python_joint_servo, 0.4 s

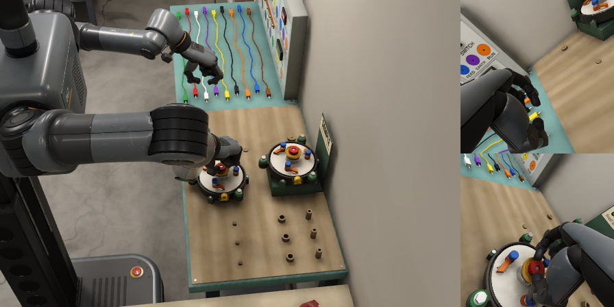R joints 106 43 -135 124 9 -34 120, 450 10 70, 0 0 -100, 80 60 0, 9, tips 15 28 107, 25 62 109, 6 44 67, -13 40 60. L joints -21 49 -4 142 25 -74 36, 424 301 116, 0 0 -100, -100 -1 0, 9, tips 17 -28 108, 25 -64 109, 6 -44 75, -13 -40 66. Torso joints 721. Base. Camera 367 -923 1148, 7 67 -74, 99 -10 1
right.servo_j([1.848, 0.758, -2.354, 2.157, 0.155, -0.589, 2.087])
right.gripper.move(0.009)
right.move_thumb(0.015, 0.028, 0.107)
right.move_index(0.025, 0.062, 0.109)
right.move_middle(0.006, 0.044, 0.067)
right.move_ring(-0.013, 0.040, 0.060)
left.servo_j([-0.360, 0.857, -0.067, 2.487, 0.435, -1.285, 0.624])
left.gripper.move(0.009)
left.move_thumb(0.017, -0.028, 0.108)
left.move_index(0.025, -0.064, 0.109)
left.move_middle(0.006, -0.044, 0.075)
left.move_ring(-0.013, -0.040, 0.066)
torso.move(0.721)
base.move(0.000, 0.000, 0.000)

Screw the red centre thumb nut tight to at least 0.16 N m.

right.servo_j([1.834, 0.754, -2.332, 2.174, 0.213, -0.655, 2.091])
right.gripper.move(0.000)
right.move_thumb(0.019, 0.037, 0.104)
right.move_index(0.024, 0.053, 0.104)
right.move_middle(0.006, 0.045, 0.063)
right.move_ring(-0.013, 0.042, 0.056)
left.servo_j([-0.356, 0.858, -0.067, 2.487, 0.437, -1.288, 0.625])
left.move_index(0.026, -0.064, 0.109)
